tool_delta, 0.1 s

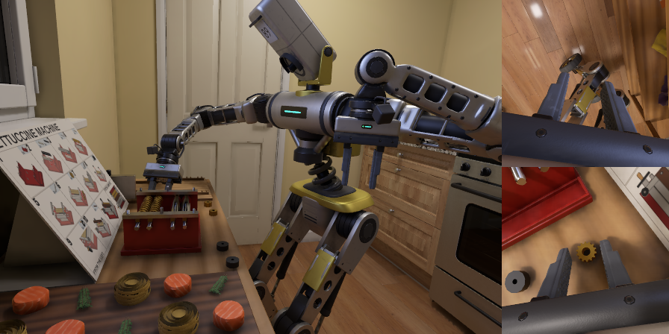R -270 314 865, -6 77 -64, -99 0 10, 36. L 218 144 569, 0 100 0, -95 0 30, 40. Base. Camera 341, 1 22 98, 100 -5 0

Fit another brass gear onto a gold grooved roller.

R499500507 B500500500
